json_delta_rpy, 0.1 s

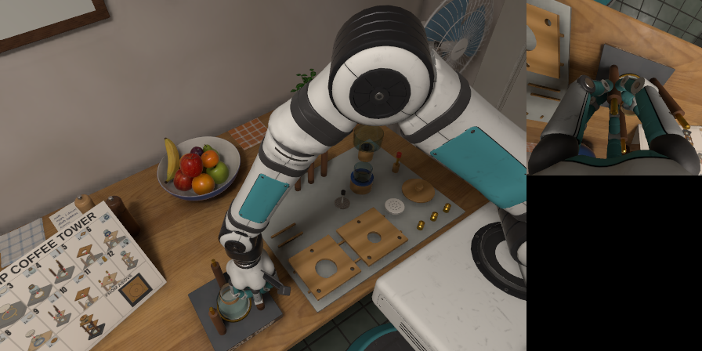R 380 351 133, 0 0 -100, 58 81 0, 19, tips 0 -17 146, 16 -5 148, 11 14 147, -11 15 147, -17 -6 147. Base. Camera -6 464 949, 62 -29 -73, -51 -85 -10

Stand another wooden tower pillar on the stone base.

{"arm": {"thumb": {"thumb_x": 0.0, "thumb_y": -1.0, "thumb_z": -0.5}}}
